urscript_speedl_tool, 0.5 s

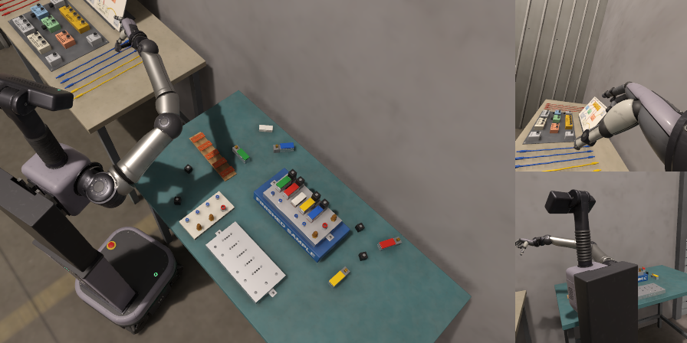R -481 1036 1209, -73 58 37, -5 -57 82, 60, tips 13 -11 103, 13 87 104, 5 36 63, -8 34 56. Base. Camera 2323, 3 86 51, 100 -4 0

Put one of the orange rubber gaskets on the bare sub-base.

speedl(in_tool([-0.273, -0.122, 0.029, 0.45, -0.71, 0.69]), a=5)
rq_move(66)
set_thumb([0.000, 0.000, 0.000])
set_index([0.000, 0.000, 0.000])
set_middle([0.000, 0.000, 0.000])
set_ring([0.000, 0.000, 0.000])
set_base([0.000, 0.000, 0.000])
